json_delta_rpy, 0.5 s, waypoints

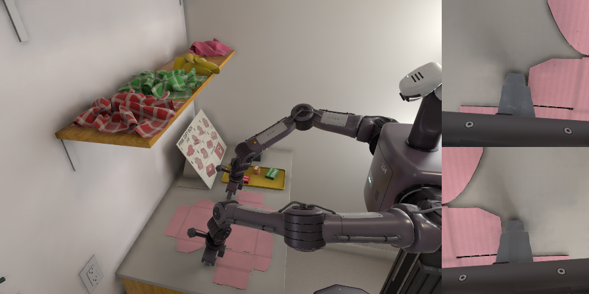R 666 -206 14, 26 -1 -97, -1 -100 0, 0. L 669 162 14, 26 0 -97, -1 -100 0, 0. Base. Camera 433 752 911, 22 -82 -53, -97 -23 -5

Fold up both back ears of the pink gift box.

{"right": {"position": {"x": 1.3, "y": 20.4, "z": -1.2}, "rotation": {"roll": 0.0, "pitch": 0.1, "yaw": 0.0}}, "left": {"position": {"x": 0.7, "y": -1.2, "z": 0.3}, "rotation": {"roll": 0.0, "pitch": 0.0, "yaw": -0.2}}, "base": {"forward": 0.1, "left": -0.1, "turn_left": 0.0}}
